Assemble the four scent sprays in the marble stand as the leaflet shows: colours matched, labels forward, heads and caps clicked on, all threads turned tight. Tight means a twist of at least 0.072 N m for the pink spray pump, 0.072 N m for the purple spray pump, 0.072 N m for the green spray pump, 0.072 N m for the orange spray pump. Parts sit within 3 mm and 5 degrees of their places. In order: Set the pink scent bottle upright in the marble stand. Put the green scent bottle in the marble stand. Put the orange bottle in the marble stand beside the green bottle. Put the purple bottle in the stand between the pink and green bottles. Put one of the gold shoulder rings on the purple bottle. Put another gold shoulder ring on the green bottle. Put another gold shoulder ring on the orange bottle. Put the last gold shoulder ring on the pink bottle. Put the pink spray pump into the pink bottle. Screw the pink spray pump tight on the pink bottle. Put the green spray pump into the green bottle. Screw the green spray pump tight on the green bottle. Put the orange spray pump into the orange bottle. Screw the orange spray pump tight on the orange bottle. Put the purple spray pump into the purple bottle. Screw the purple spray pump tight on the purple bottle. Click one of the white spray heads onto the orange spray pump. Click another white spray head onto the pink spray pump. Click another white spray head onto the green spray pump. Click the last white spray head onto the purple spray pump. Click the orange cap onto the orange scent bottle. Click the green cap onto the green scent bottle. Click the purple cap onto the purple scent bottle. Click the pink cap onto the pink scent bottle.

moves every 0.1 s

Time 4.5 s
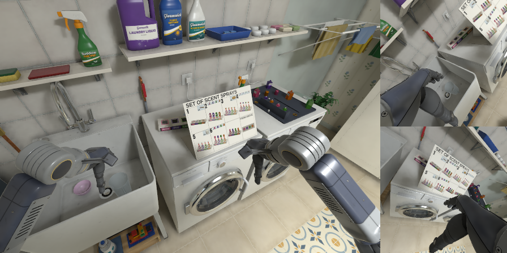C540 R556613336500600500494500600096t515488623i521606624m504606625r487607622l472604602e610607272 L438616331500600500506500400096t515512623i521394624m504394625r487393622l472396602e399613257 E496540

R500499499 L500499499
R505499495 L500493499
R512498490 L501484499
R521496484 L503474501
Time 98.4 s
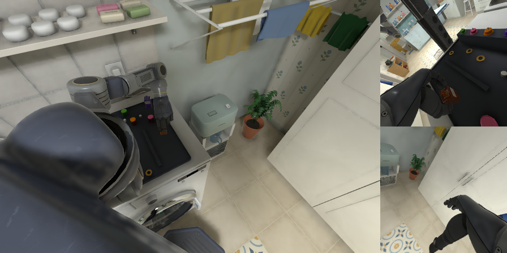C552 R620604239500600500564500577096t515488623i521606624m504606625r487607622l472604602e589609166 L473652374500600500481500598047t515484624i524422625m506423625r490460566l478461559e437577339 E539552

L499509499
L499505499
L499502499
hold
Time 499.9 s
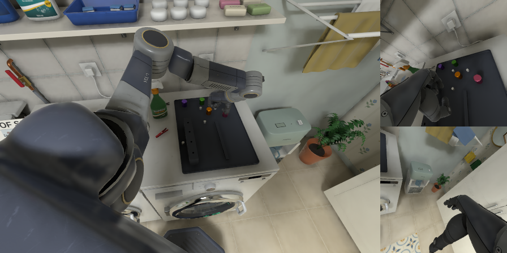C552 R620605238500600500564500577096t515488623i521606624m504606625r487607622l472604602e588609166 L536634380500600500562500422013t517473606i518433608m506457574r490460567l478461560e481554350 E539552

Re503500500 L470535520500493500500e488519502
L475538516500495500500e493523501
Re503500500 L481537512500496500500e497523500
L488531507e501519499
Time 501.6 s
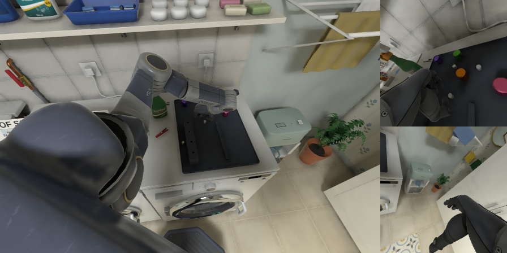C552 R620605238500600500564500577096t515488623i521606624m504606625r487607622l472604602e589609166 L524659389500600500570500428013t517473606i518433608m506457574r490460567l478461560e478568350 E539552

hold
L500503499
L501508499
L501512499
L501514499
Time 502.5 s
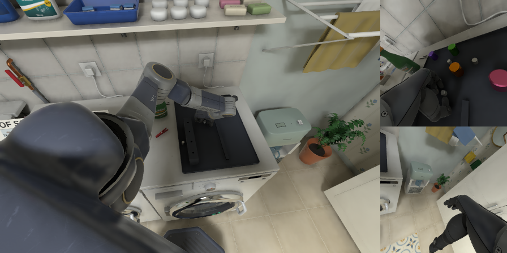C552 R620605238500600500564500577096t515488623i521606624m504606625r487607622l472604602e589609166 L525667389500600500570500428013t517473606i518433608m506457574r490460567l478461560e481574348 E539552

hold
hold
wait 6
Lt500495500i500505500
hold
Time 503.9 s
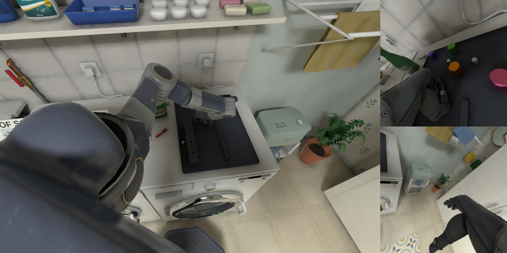C552 R620605238500600500564500577096t515488623i521606624m504606625r487607622l472604602e589609166 L525668389500600500570500428004t517468607i519442609m506457574r490460567l478461560e481574348 E539552

Lt500499500i500501499
Lt501498498i501503497m500500499r500500499l501500499
Lt501494497i501506496m500500497r500500497l501500497
Lt501492495i501509495
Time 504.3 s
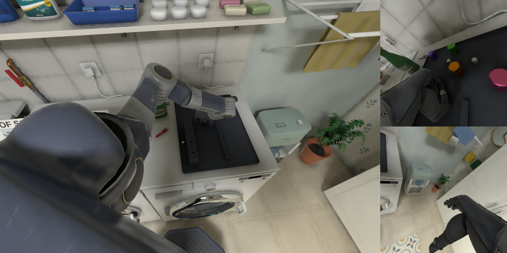C552 R620605238500600500564500577096t515488623i521606624m504606625r487607622l472604602e589609166 L525668389500600500570500428002t518466606i519443608m506456573r490460565l479461558e481574348 E539552

Lt500493497m500500497r500500497l501500497
Lt501492496i502510495m500500497r500500497l501500497
L499497499m500500497
L499493499m500500497r500500497l500500498
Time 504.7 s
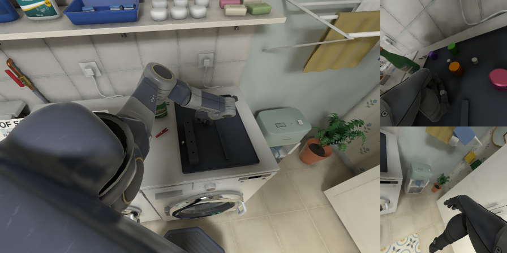C552 R620605238500600500564500577096t515488623i521606624m504606625r487607622l472604602e589609166 L525667389500600500570500428002t518466606i518443608m506456569r491460561l480461555e481574348 E539552

L498487499m500500497r500500497l500500498
L495479498e492484503
L488472496500499500500t500492496m500500497r500499497l500499498e484478504
L477468492500497500500e474476504
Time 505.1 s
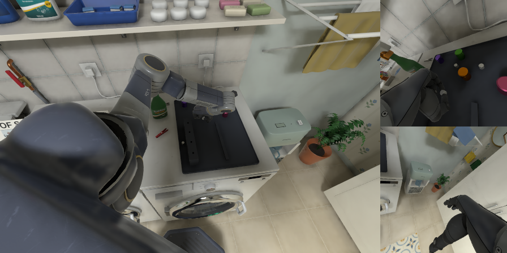C552 R620605238500600500564500577096t515488623i521606624m504606625r487607622l472604602e588609166 L521658388500600501570501429001t518466606i519443608m506456565r491459558l479460553e477568350 E539552

L468468488500495500500e466475502
Re503500500 L460469486500495500500m500499498r499499499l500499499e462474500
L456471486499494500500e460474496
L453475485499493500500e458479492
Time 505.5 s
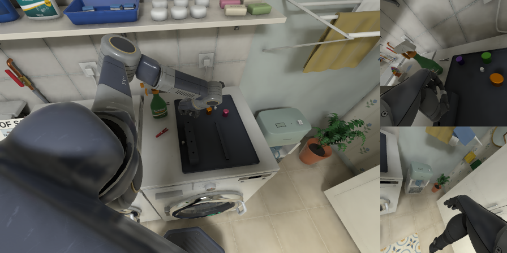C552 R620604238500600500564500577096t515488623i521606624m504606625r487607622l472604602e589609166 L504644382500600501576500435002t518466606i518443608m506455563r490458557l479459551e460556350 E539552

L452478486500491500500r500499499l500499499e458479489
L450482488500489500500e462483487
L448484490499487500500e462484484
L447488491499486500500e464487482
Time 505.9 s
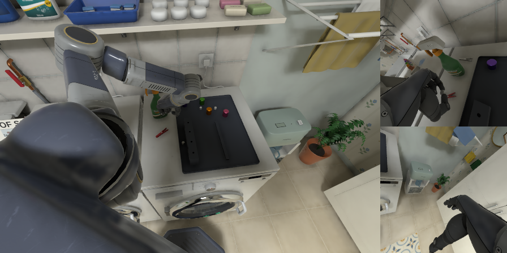C552 R620605239500600500564500577096t515488623i521606624m504606625r487607622l472604602e589609166 L482637377501600501586500449002t517466606i518443608m506455563r490458556l478458551e442548344 E539552

L447489493500485500500e468490481
L446492494500483501500e469491480
L446494495499482500500e472492479
L447495496499482500500
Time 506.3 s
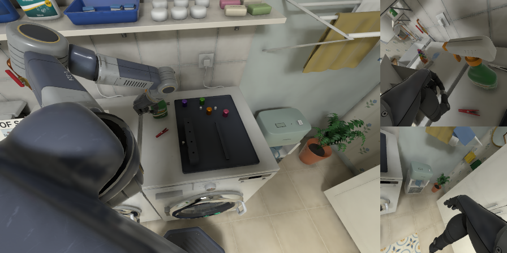C552 R620605239500600500564500577096t515488623i521606624m504606625r487607622l472604602e589609167 L458634376501600500596499473002t517466606i518443608m506455563r490458556l478458551e428544335 E539552

L447496497500482500500
L446497497500482501500
L445498497500483501500e481497480
L446498497500484500500e484496481
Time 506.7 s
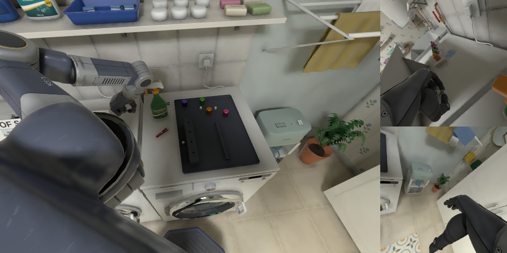C552 R620605239500600500564500577096t515488623i521606624m504606625r487607622l472604602e589609167 L434633375500600500600500499002t517466606i518443608m506455563r490458556l478458551e418543326 E539552

L446498498500485500500e485499482
L446499497500486500500e486500482
L445500497500488500500
L445499497500489501500
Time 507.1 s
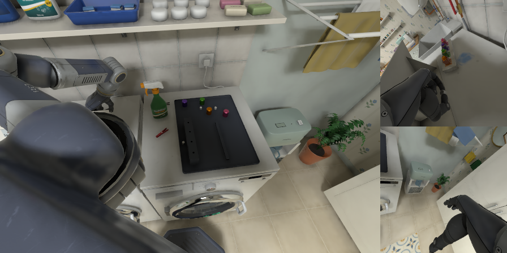C552 R620605239500600500564500577096t515488623i521606624m504606625r487607622l472604602e589609167 L410633374501600500598499520002t517466606i518443608m506455563r490458556l478458551e412543318 E539552

L446500497500490501500
L447501497500492500500e493505490
L446501498501493500500e494506492
L445501498501493501500e495510495
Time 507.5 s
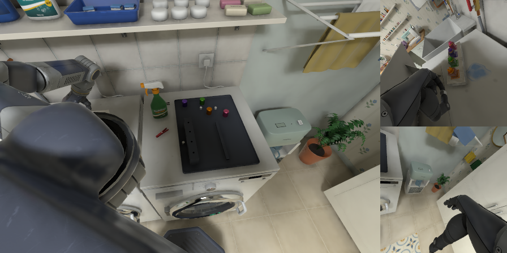C552 R620605239500600500564500577096t515488623i521606624m504606625r487607622l472604602e589609167 L387633374501600500595499532002t517466606i518443608m506455563r490458556l478458551e408546313 E539552

L448504497500494501500e497513498
L452506497500495501500e499515502
L459508498501496500500
L469509498501496500500
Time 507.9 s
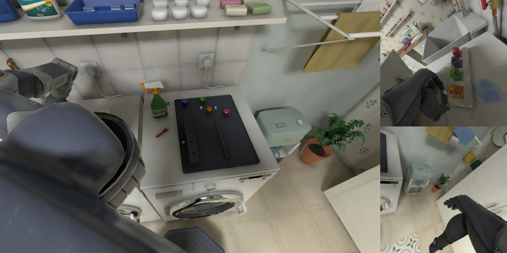C552 R621604239500600500564500577096t515488623i521606624m504606625r487607622l472604602e590609167 L367637373501600500592499539002t517466606i518443608m506455563r490458556l478458551e407552313 E539552

L479510498500497501500
L490508499
L497505500
hold
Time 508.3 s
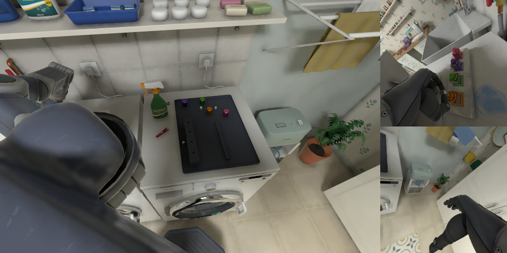C552 R621604239500600500564500577096t515488623i521606624m504606625r487607622l472604602e590609166 L362640374500600500591500541002t517466606i518443608m506455563r490458556l478458551e408557315 E539552

hold
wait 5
L501499498
hold
hold
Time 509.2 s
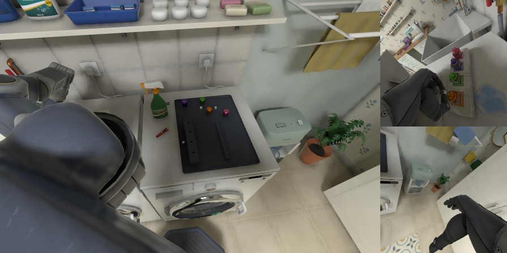C552 R621604239500600500564500577096t515488623i521606624m504606625r487607622l472604602e590609167 L363640373500600500591500541002t517466606i518443608m506455563r490458556l478458551e408557315 E539552

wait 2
L500502499
L500505499
L500506499
L500505499
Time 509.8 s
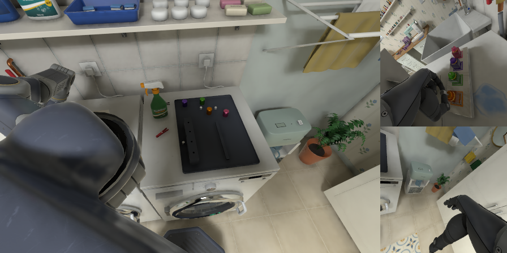C552 R621604239500600500564500577096t515488623i521606624m504606625r487607622l472604602e590609167 L363642373500600500591500541002t517466606i518443608m506455563r490458556l478458551e408559315 E539552

L500505499
L500504499
L500504499
L500504499
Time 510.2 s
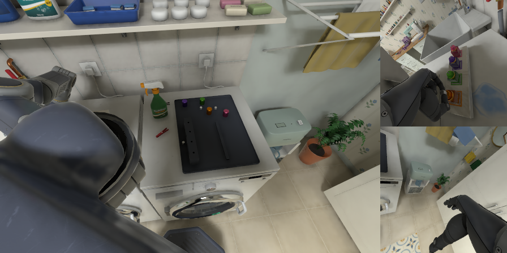C552 R620604239500600500564500577096t515488623i521606624m504606625r487607622l472604602e589609167 L363644374500600500591500541002t517466606i518443608m506455563r490458556l478458551e409560316 E539552

L500504499
L500504499
hold
hold
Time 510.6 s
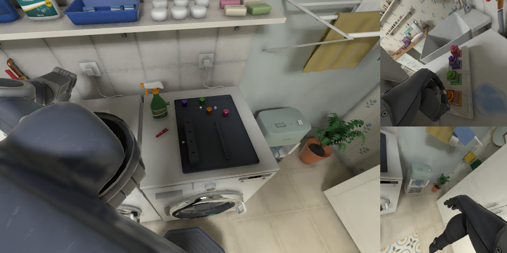C552 R620605239500600500564500577096t515488623i521606624m504606625r487607622l472604602e589609167 L362644374500600500591500541002t517466606i519443608m506455563r490458556l478458551e409561316 E539552

L500504499t501491495i503512493r500499500
L500505499t501487493i503515491
L500506499
L500507499t501486493i503516491
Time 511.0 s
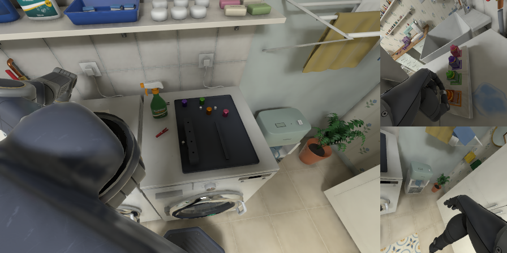C552 R620605239500600500564500577096t515488623i521606624m504606625r487607622l472604602e589609167 L362645374500600500591500541002t517466606i519443608m506455563r490457556l478458551e408561316 E539552

L500507499
L500508499
L500509499
hold
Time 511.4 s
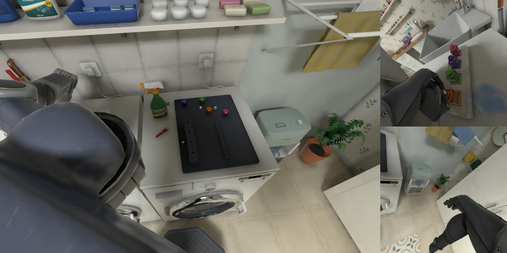C552 R620605239500600500564500577096t515488623i521606624m504606625r487607622l472604602e589609167 L362646374500600500591500541002t517466606i519443608m506455563r490457556l478458551e409562317 E539552

hold
L500506499
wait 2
L500503499t501493497i501508496
L500500499t499500500i500501500
L500500499t500502500i500499500
L500499499t500503500i500497500
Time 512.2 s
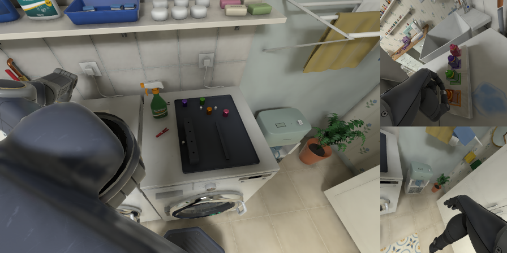C552 R620604239500600500564500577096t515488623i521606624m504606625r487607622l472604602e590609167 L363646374500600500591500541003t517467606i519443609m506455563r490457556l478458551e409562316 E539552

L500493498t501504500i500496500e500491499
L502486499t500508501i499491499m500501503r500501502l500501501
L508479502500504500500t500505500m500500506r500500504l501502505
L517477505500508500500t500502500i498495499m500500506r500501504l500501504
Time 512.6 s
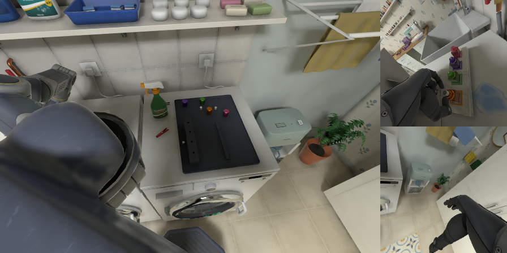C552 R621604239500600500564500577096t515488623i521606624m504606625r487607622l472604602e590609167 L364641374500600500592500538014t517474607i519434608m506456566r490458558l478459552e408557315 E539552

L527480509500513500500t500499500i499499500m500500506r500503504l501502504
L535485513500517500500m500501505r500502504l500501504
L539488514500518500500m500501504r500501505l500501504e501481497
L541489513500518500500e502482498
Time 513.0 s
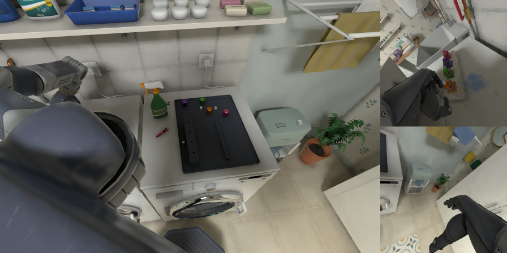C552 R621605239500600500564500577096t515488623i521606624m504606625r487607622l472604602e589609167 L378634380500600500599500516013t517473606i518433608m506457573r490460564l478461558e408548313 E539552

L543487510500519500500e502483498
L544485508500519499500l501500501e503480497
L545483506500519499500r500500501
L547482505500518499500e501488496
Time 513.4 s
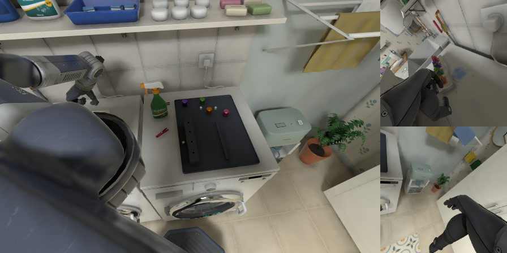C552 R620605239500600500564500577096t515488623i521606624m504606625r487607622l472604602e589609167 L398628384500600500599500487013t517473607i518433608m506457574r490460566l479461559e409540312 E539552

L549480504500518500500e498496494
L549479503500519500500e497499494
L549479503500519499500e498501497
L549478503500518499500e500502501
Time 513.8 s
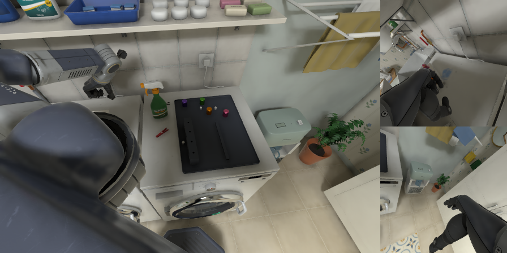C552 R620605239500600500564500577096t515488623i521606624m504606625r487607622l472604602e589609167 L419619386500600500592500460013t517473607i518433608m506457574r490460566l479461560e408539310 E539552

L549478502500518500500e501504504
L549478502500518500500e502503506
L550478502500518499500e504503509
L551478502500519499500e507502512
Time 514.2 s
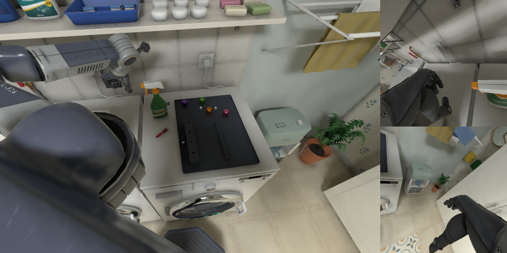C552 R620605239500600500564500577096t515488623i521606624m504606625r487607622l472604602e589609167 L441609387500600500577500436013t517473607i518433608m506457574r490460566l479461560e410540313 E539552

L551481502500518500500e508507516
L551483502500518500500e510509519
L552486504500518499500e515501521
L553489505500518499500
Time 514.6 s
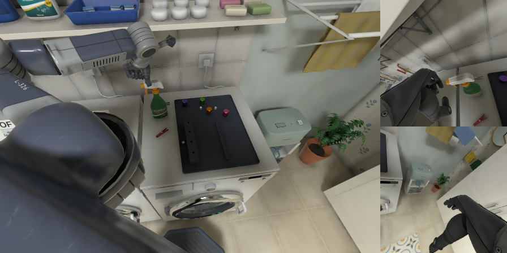C552 R620605239500600500564500577096t515488623i521606624m504606625r487607622l472604602e589609167 L464602388500600500557500418013t517473607i518433608m506457574r490460566l479461560e415542321 E539552

L553493507500518500500
L553497508500517500500
L553503510500516499500e527504526
L552508511501516499500e529506525
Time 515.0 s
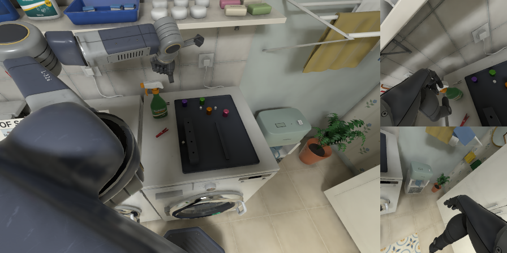C552 R620605239500600500564500577096t515488623i521606624m504606625r487607622l472604602e589609167 L488600392500600500533500406013t517473607i518433608m506457574r490460566l479461560e425542333 E539552

L549515512501514500500e529510524
L546520514500513500500e530515523
L543526515500511500500e531518521
L540531516501510499500e533520519
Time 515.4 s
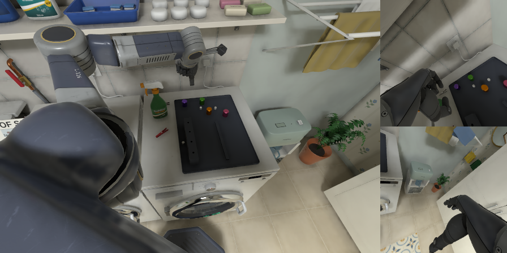C552 R620605239500600500564500577096t515488623i521606624m504606625r487607622l472604602e589609166 L509609398499600499514500401013t517473607i518433608m506457574r490460566l479461560e439548343 E539552

L538535517501509499500
L535537517501507500500
L532539516501507500500
L531540516501507499500e532524508
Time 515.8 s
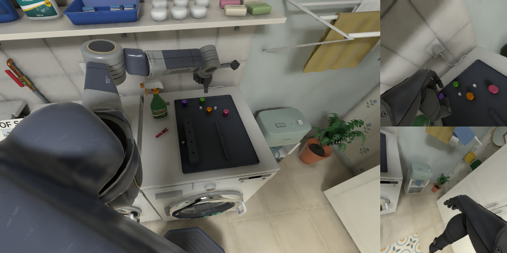C552 R620605238500600500564500577096t515488623i521606624m504606625r487607622l472604602e589609166 L525626405499600500501500400013t517473607i518433608m506457574r490460566l479461560e453559348 E539552

L529542515501506499500e532524505
L527542514501506499500e533526503
L523543512501505500500
L518541509501503500500
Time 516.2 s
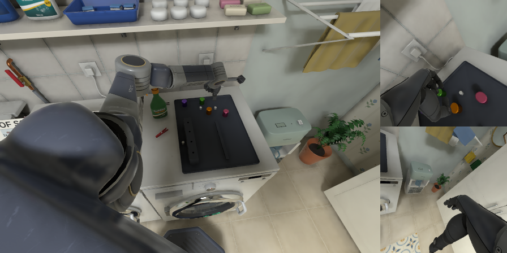C552 R620604238500600500564500577096t515488623i521606624m504606625r487607622l472604602e589609166 L538644412499600500492500400013t517473607i518433608m506457574r490460566l479461560e468570350 E539552

L511536506501502499500
L505529504
L501519502
L499510500500500500500
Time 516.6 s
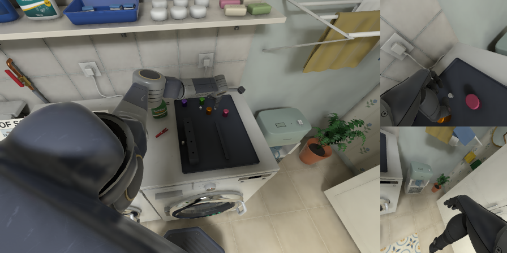C552 R620604238500600500564500577096t515488623i521606624m504606625r487607622l472604602e589609166 L541657414500600500490500401013t517473607i518433608m506457574r490460566l479461560e475578348 E539552

L499504499
hold
hold
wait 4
L498499500
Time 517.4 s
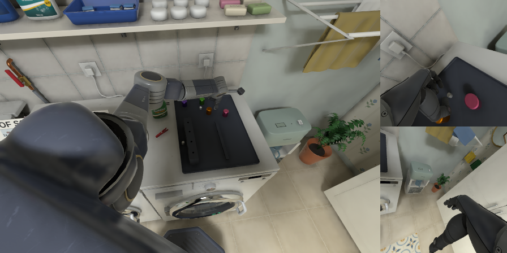C552 R620604238500600500564500577096t515488623i521606624m504606625r487607622l472604602e589609166 L541659414500600500490500401013t517473607i518433608m506457574r490460566l479461560e475579348 E539552

Le501497500
hold
hold
hold
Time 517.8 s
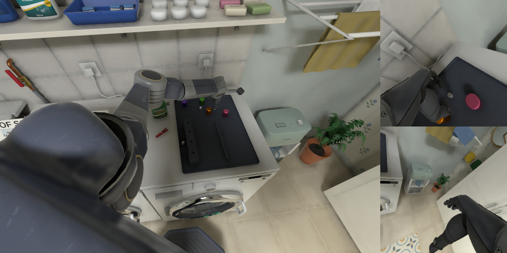C552 R620605238500600500564500577096t515488623i521606624m504606625r487607622l472604602e589609166 L541659414500600500490500401013t517473607i518433608m506457574r490460566l479461560e475578348 E539552

L499504500
L498508500
L498512500
L498515500
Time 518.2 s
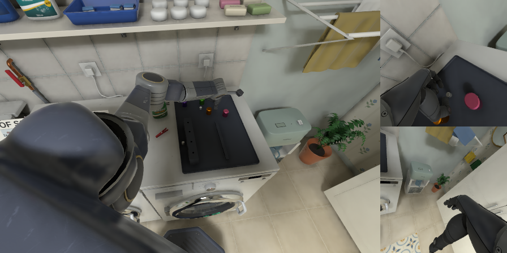C552 R620605238500600500564500577096t515488623i521606624m504606625r487607622l472604602e589609166 L541662414500600500490500401013t517473607i518433608m506457574r490460566l479461560e476580347 E539552

L499515499
L499511500
L499508499
L499504499
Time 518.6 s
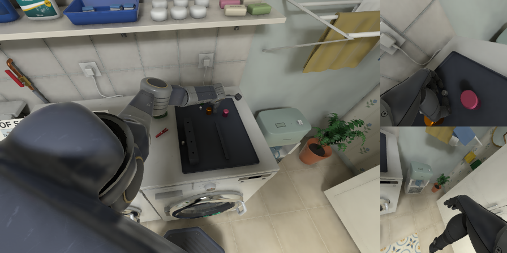C552 R620605238500600500564500577096t515488623i521606624m504606625r487607622l472604602e588609166 L541668414500600500490500401013t517473607i518433608m506457574r490460566l479461560e479584346 E539552

L499501499
L499500499
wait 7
L500499499
hold
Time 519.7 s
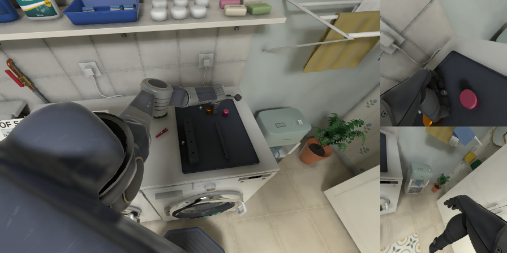C552 R620605238500600500564500577096t515488623i521606624m504606625r487607622l472604602e589609166 L541668414500600500490500401013t517473607i518433608m506457574r490460566l479461560e479584346 E539552

L500499498
hold
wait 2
Lt500495500i500505500
hold
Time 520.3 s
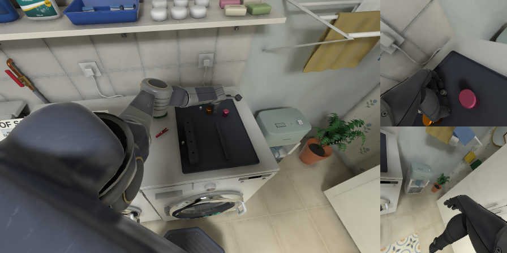C552 R620605238500600500564500577096t515488623i521606624m504606625r487607622l472604602e589609166 L541668414500600500490500401012t517472607i518434608m506457574r490460566l479461560e479584346 E539552

Li500505500
Lt500498500i500505500
Li500505500
Lt500498500i500505500
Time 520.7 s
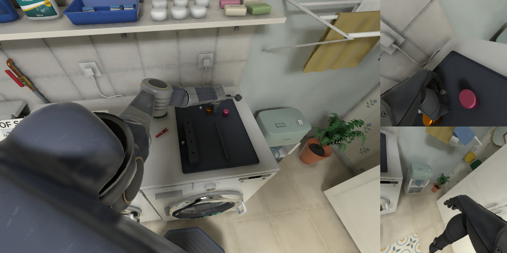C552 R620605238500600500564500577096t515488623i521606624m504606625r487607622l472604602e588609166 L541668414500600500490500401004t517468607i518441608m506457574r490460566l479461560e479584346 E539552

Lt500497500i500505500
Lt500499499i500502499
Lt501496497i501505497m500500498r500500498l500499498
Lt502492495i502508494m500500497r500500497l500500497
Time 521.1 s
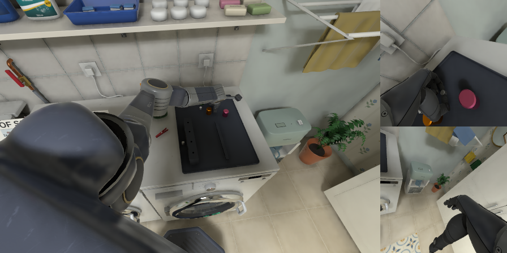C552 R620605238500600500564500577096t515488623i521606624m504606625r487607622l472604602e589609166 L541668414500600500490500401002t517467606i518443608m506457573r490460566l479461559e479584346 E539552

Lm500500497
Lt501491496i502509495m500500497r500500497l501500497
L499497500m500500497r500500497
L499493499m500500497l501499498
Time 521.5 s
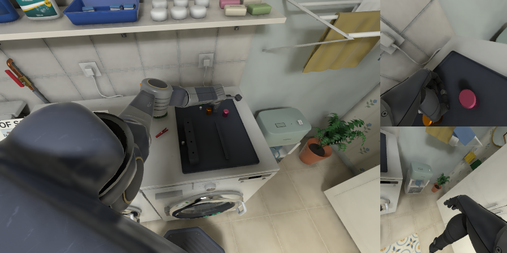C552 R620605238500600500564500577096t515488623i521606624m504606625r487607622l472604602e588609166 L541668414500600500490500401001t518466606i519443608m507457569r490460562l479461555e479584346 E539552

L499486498m500500497r500500497l500500498
L498478498501501500500e491486505
L496469495500502500500m500500497r500500497l500500498e485479507
L493461491500503500500
